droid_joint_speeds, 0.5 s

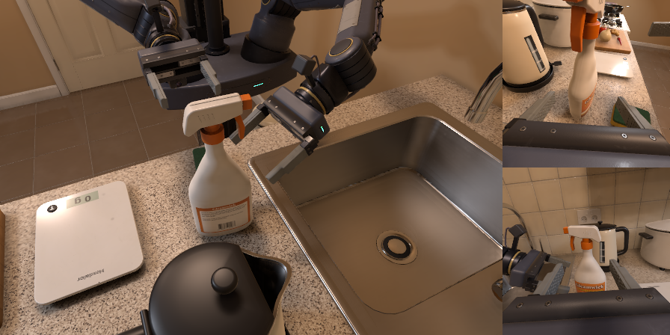R joints 61 28 72 130 -164 48 123, 547 -232 1128, 99 2 -12, 2 -100 0, 80. L joints -1 70 44 52 -4 44 -69, 645 -161 1041, 13 -87 -48, -99 -15 0, 107. Torso joints 525. Camera 1032 -329 1427, -66 27 -70, 41 91 -2

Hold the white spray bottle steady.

[0.00, 0.00, 0.00, 0.00, 0.00, 0.00, 0.00, 0.27, -0.30, 0.36, -0.05, -0.49, -0.03, 0.02, -0.01, 0.03, 0.000]
